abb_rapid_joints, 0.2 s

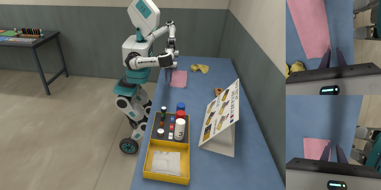R joints 112 30 -102 128 -77 79 7, 316 -83 53, 4 0 -100, -100 4 -4, 24. L joints 115 46 -105 135 -78 80 -4, 315 155 54, 4 0 -100, -100 -1 -4, 24. Torso joints 281. Base. Camera 414 -1517 888, -18 80 -57, 98 21 -1
T_ROB_R: MoveAbsJ [112.2,29.8,-101.6,127.7,-76.9,78.5,7.2], vmax, fine, tool0;
T_ROB_R: g_MoveTo 24.3;
T_ROB_L: MoveAbsJ [115.1,45.6,-105.5,134.5,-77.7,79.9,-3.6], vmax, fine, tool0;
T_ROB_L: g_MoveTo 24.1;
Set_torso [281.1];
Set_base [0.0,0.0,0.0];

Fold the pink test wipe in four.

T_ROB_R: MoveAbsJ [112.5,29.9,-101.1,127.6,-76.1,78.9,7.0], vmax, fine, tool0;
T_ROB_L: MoveAbsJ [115.5,45.5,-105.0,134.3,-76.9,80.3,-3.8], vmax, fine, tool0;
